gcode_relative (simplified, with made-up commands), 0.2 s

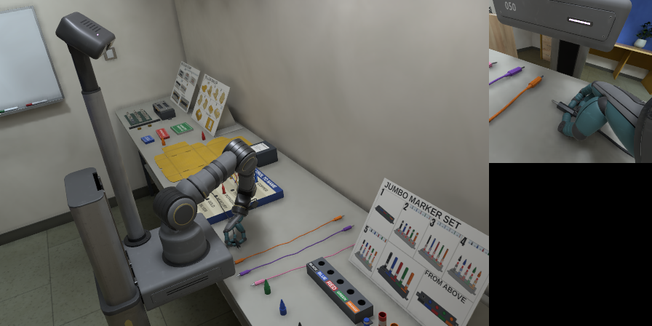R 271 148 -1, -2 -55 -84, -100 3 0, 4, tips 15 26 90, 15 50 92, 6 37 62. Base. Camera -108 -1091 981, 31 84 -45, 90 -41 -14

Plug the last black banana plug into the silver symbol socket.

G91 G1 X0.0 Y0.0 Z0.0 A0.0 B0.0 C0.0 S3.7
M100 (thumb) -0.2 -1.3 -0.8
M100 (index) -0.9 1.5 -0.8
